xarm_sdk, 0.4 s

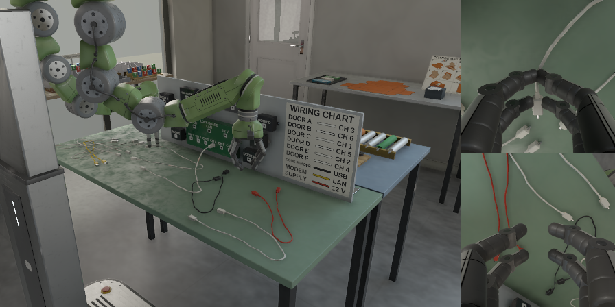R 350 -506 187, 0 0 -100, -72 69 0, 24, tips 18 -20 147, 18 20 146, -18 20 146, -18 -20 147. L 501 164 48, 1 0 -100, -61 -80 -1, 0, tips 19 3 146, 18 -6 147, -18 -12 145, -18 11 145. Base. Camera -519 -1181 665, 71 60 -37, 65 -76 0
right.set_servo_cartesian([349.9, -505.9, 186.8, 179.8, 0.2, -134.0])
right.set_gripper_position(160)
right.move_thumb(18.3, -20.0, 146.6)
right.move_index(18.4, 19.6, 146.4)
right.move_middle(-18.4, 20.1, 146.5)
right.move_ring(-18.4, -20.2, 146.6)
left.set_servo_cartesian([500.8, 163.7, 47.5, -179.5, -0.3, -37.3])
left.set_gripper_position(0)
left.move_thumb(18.9, 2.9, 146.1)
left.move_index(18.4, -6.1, 147.0)
left.move_middle(-18.4, -11.9, 145.4)
left.move_ring(-18.4, 11.2, 145.1)
base.move(0.0, 0.0, 0.0)

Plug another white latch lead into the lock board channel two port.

right.set_servo_cartesian([349.9, -506.0, 186.7, 179.8, 0.3, -134.0])
right.set_gripper_position(162)
right.move_index(18.4, 20.2, 146.0)
right.move_middle(-18.4, 20.3, 146.4)
right.move_ring(-18.4, -20.3, 146.5)
left.set_servo_cartesian([501.5, 135.4, 88.6, -179.8, -0.2, -57.5])
left.move_thumb(18.7, -30.0, 121.4)
left.move_index(18.4, 41.1, 106.5)
left.move_middle(-18.4, 31.8, 112.7)
left.move_ring(-18.4, -32.0, 112.6)
base.move(-0.1, 0.0, 0.0)
